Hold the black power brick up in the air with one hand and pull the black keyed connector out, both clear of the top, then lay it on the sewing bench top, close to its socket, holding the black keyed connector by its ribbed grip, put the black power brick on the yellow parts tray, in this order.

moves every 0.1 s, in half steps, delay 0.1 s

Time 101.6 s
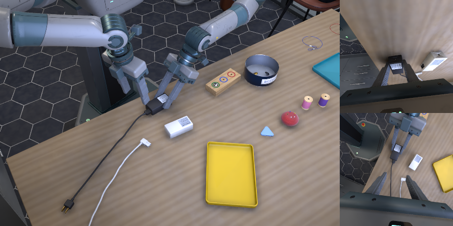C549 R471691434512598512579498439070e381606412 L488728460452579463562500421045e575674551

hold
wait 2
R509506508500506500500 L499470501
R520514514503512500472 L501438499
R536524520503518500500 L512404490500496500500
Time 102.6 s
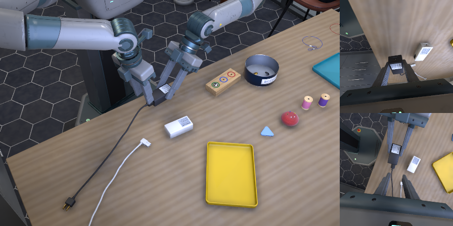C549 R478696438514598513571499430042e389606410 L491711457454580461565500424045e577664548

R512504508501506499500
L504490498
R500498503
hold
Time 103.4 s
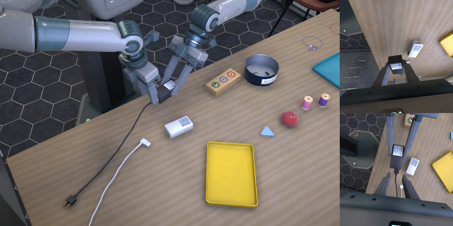C549 R481699440515598513568500426042e393607410 L495705454455580460567500426045e578660548

R510534512503500497488e523512497
R510530512e523512497
R507522510
R506512508
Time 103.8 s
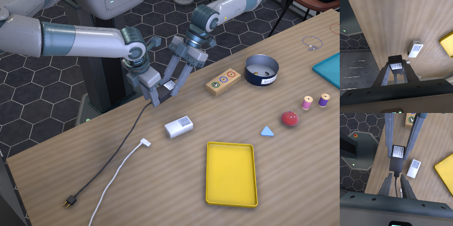C549 R483704441516598515568500426030e395609409 L495705454455580460567500426045e578660548

hold
hold
R500498503500500500470
hold
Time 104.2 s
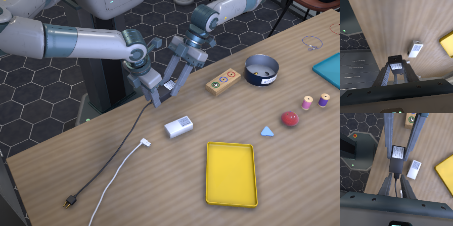C549 R484706442516598515568500426030e397610409 L495705454455580460567500426045e578660548

hold
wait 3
R496498499
R491498495
R487500490
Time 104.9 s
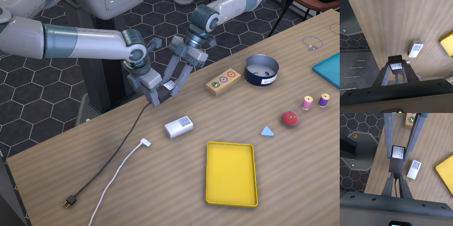C549 R484706442516597515568500426019e396610409 L495705454455580459567500426045e578660548

R481500488
R477500481
R471500475
R471500475
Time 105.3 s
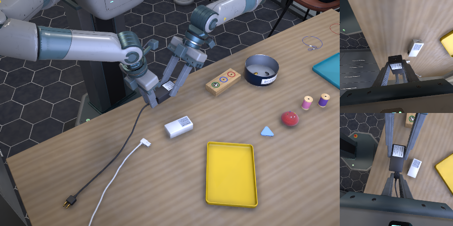C549 R481706440517597516568500426019e393611409 L494706454455579459567500426045e578660547

R477498481
R484498491
hold
hold
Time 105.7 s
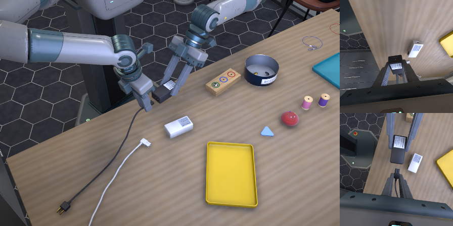C549 R477706436516598515568500426019e388612409 L495705454455580460567500426045e578660548

hold
R500516503
R502534504
R506558508499500501500e527540489
R513572512e536548488
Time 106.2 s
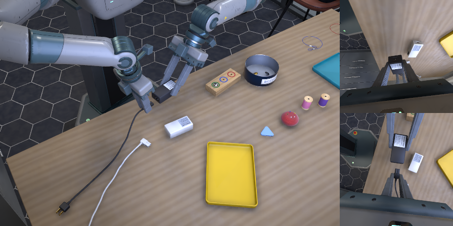C549 R477708436516598515568500426019e388613409 L495705454455580460567500426045e578660548

R519580518497500503500e551550487
R522578521
R519568518
R512554514497500500500
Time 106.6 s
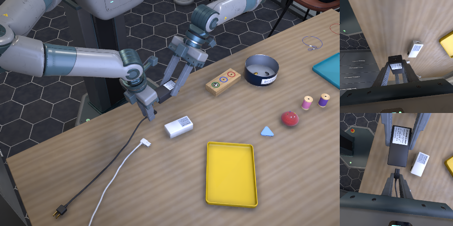C549 R480721438514598514568501426019e395621407 L495705454455580460567500426045e578660548

R504538507
R502526504
R500514503
hold
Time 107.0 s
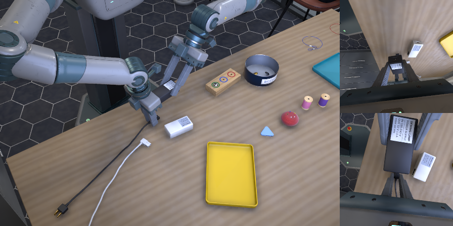C549 R481729440514598513568500426019e400625406 L495705454455580460567500426045e578660548

hold
hold
R500500503500500500517
hold
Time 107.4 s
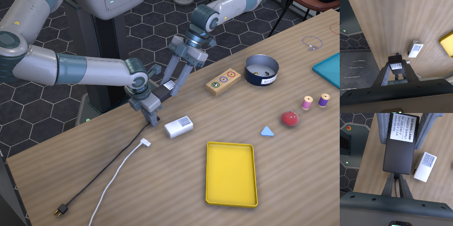C549 R482730440514598513568500426021e400626406 L495705454455580460567500426045e578660548

hold
hold
R497490503 L506498494
R496474502 L519500480499498501500
R493448499 L537502461499494501500
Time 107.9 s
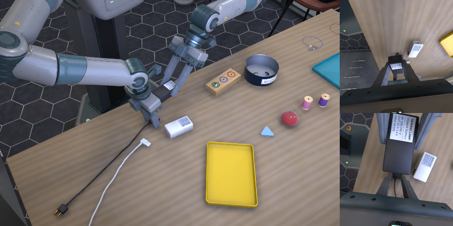C549 R481730440514598513568500427036e400626406 L495706454455580460567500426045e578660548

R489426497e473460505 L555504442499492501500e494498489
R473418499500500500514e456458508 L569504425499490499500e488492478
R449426501e435466510 L580504413499490499500e485494472
R434444503e423482512 L585506407499490499500e479498467
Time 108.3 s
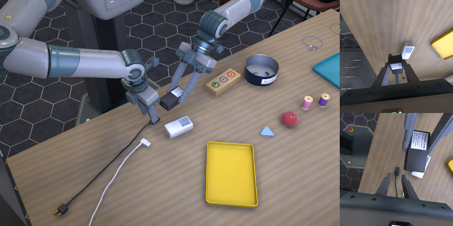C549 R480720439515598513568500426050e395620407 L503706445456579458570501428045e577660546

R431462503e425492512 L587508406497490500500e476500461
R448478503 L587508406497488500500
R470490502 L590508406497488500500
R489496503 L590508406499488499500
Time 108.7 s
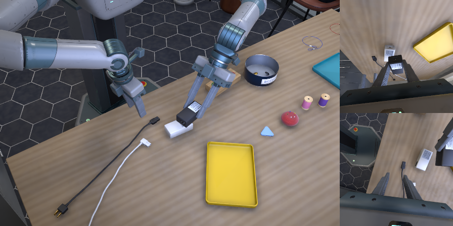C549 R469712439515598513568500426050e382618409 L517708429458579456573501432045e573659540

L590508406499488499500
L588510407499488499500
L587512406499488499500
L578528414499490499500
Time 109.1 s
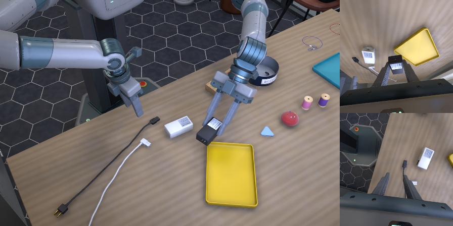C549 R468712439514598513568500426050e380618409 L532710413461579453577501437045e566659530

L563552430497492497500
L543568455497492497500
L523572478
L511560494
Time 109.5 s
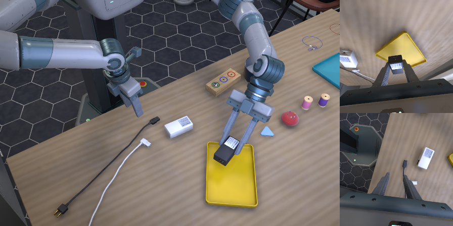C549 R467712439514598513568500426050e380618409 L544717400463579451580501440045e553659517

L503542503
L499524504
L497510503
L499502504
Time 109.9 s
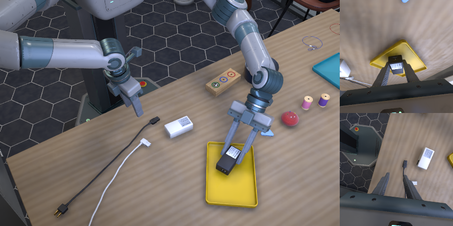C549 R468712439514598513568500426050e380618409 L545726399464579450581500441045e548663515

hold
hold
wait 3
L497494506
hold
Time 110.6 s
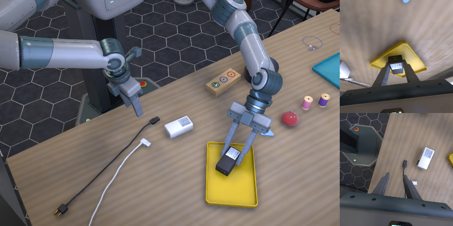C549 R468712439514598513568500426050e380618409 L545727398464579450581500441045e548663515

hold
hold
L499496504500502500518
hold
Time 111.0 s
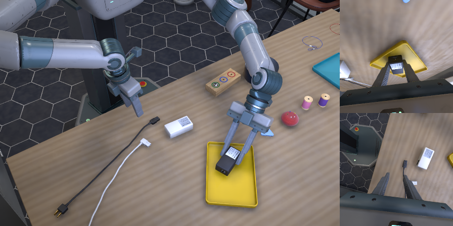C549 R468712439514598513568500426050e380618409 L545727399464579450581500441045e548663515

L499498504500500500500
hold
L500494506
L503476511e513486504
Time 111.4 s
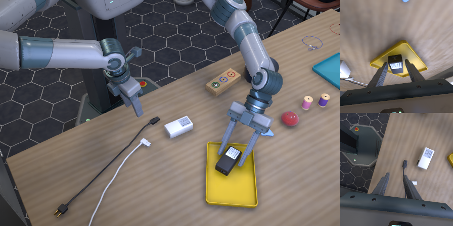C549 R467712439514598513568500426050e380618409 L545727399464579450581500441063e548663515

L507454515
L510424521
L513406524500500500520
L513390524
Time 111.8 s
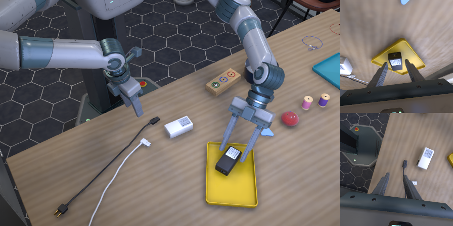C549 R468712439514598513568500426050e380618409 L546721400464579450581500441063e553660517

L513390524
L510404521
L506424517e516458504
L505452513
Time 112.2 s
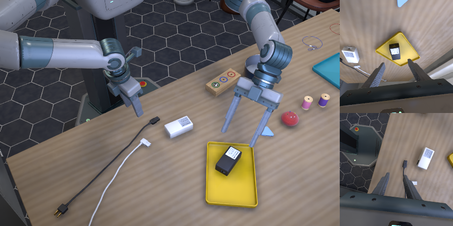C549 R468712439514598513568500426050e380618409 L548704403465579450581499441083e560653522

L502476507
hold
hold
hold
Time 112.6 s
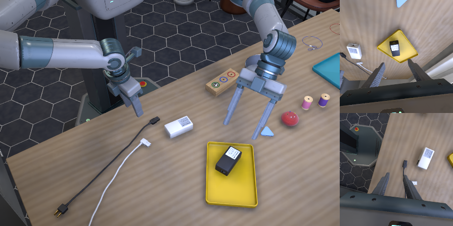C549 R468712439514598513568500426050e380618409 L549698404464579450581500441083e562649523

hold
hold
hold
hold
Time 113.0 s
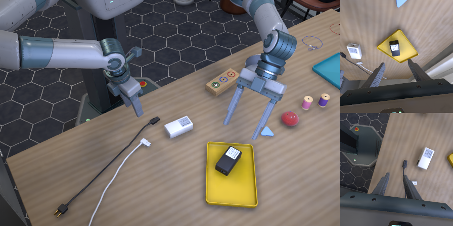C549 R468712439514598513568500426050e380618409 L549698404464579450581500441083e562649523

hold
hold
hold
hold
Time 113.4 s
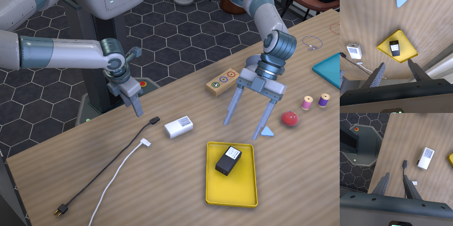C549 R468712439514598513568500426050e380618409 L549698404464579450581500441083e562649523

done
